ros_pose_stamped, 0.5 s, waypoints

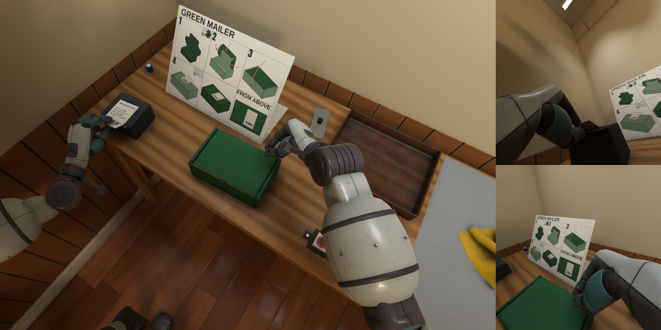R 670 -40 152, -18 52 -84, 94 34 0, 0, tips 21 47 153, 26 63 155, 9 54 88. L 497 446 86, 88 24 -41, -32 -36 -88, 0, tips 22 -51 152, 25 -67 154, 9 -54 87. Camera 264 -209 832, 42 25 -87, 55 -83 3
right_pose: {position: {x: 0.6698, y: -0.0404, z: 0.1524}, orientation: {x: -0.551, y: -0.784, z: -0.167, w: 0.233}}
right_gripper: {position: 0.0000}
right_thumb: {thumb_x: 0.0206, thumb_y: 0.0470, thumb_z: 0.1532}
right_index: {index_x: 0.0263, index_y: 0.0627, index_z: 0.1546}
right_middle: {middle_x: 0.0088, middle_y: 0.0542, middle_z: 0.0884}
left_pose: {position: {x: 0.4967, y: 0.4459, z: 0.0863}, orientation: {x: -0.731, y: 0.416, z: -0.381, w: 0.384}}
left_gripper: {position: 0.0000}
left_thumb: {thumb_x: 0.0216, thumb_y: -0.0512, thumb_z: 0.1523}
left_index: {index_x: 0.0251, index_y: -0.0672, index_z: 0.1543}
left_middle: {middle_x: 0.0088, middle_y: -0.0539, middle_z: 0.0865}

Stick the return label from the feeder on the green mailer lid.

right_pose: {position: {x: 0.6691, y: -0.0406, z: 0.1530}, orientation: {x: -0.551, y: -0.784, z: -0.167, w: 0.233}}
right_thumb: {thumb_x: 0.0209, thumb_y: 0.0508, thumb_z: 0.1522}
right_index: {index_x: 0.0261, index_y: 0.0651, index_z: 0.1547}
right_middle: {middle_x: 0.0088, middle_y: 0.0542, middle_z: 0.0886}
left_pose: {position: {x: 0.4788, y: 0.4405, z: 0.1500}, orientation: {x: -0.731, y: 0.416, z: -0.382, w: 0.384}}
left_thumb: {thumb_x: 0.0214, thumb_y: -0.0531, thumb_z: 0.1523}
left_index: {index_x: 0.0248, index_y: -0.0640, index_z: 0.1534}
left_middle: {middle_x: 0.0088, middle_y: -0.0549, middle_z: 0.0816}
